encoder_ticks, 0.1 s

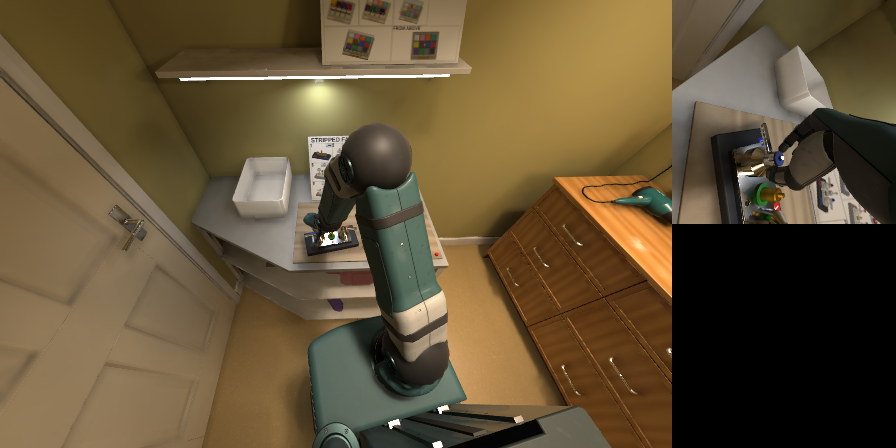R joints -13 31 127 -18 -26, 543 115 112, 16 -24 -96, 83 56 0, 15, tips 15 26 124, 15 68 125, 7 43 74. Torso joints 655. Base. Head -12 52. Camera 14 157 821, 61 -13 -78, -21 -98 0
1894,2400,3490,1848,1750,15,15,26,124,15,68,125,7,43,74,655,0,0,2048,1910,2635

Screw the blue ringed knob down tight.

1894,2406,3489,1843,1750,15,15,26,125,15,68,126,7,43,73,655,0,0,2048,1910,2635
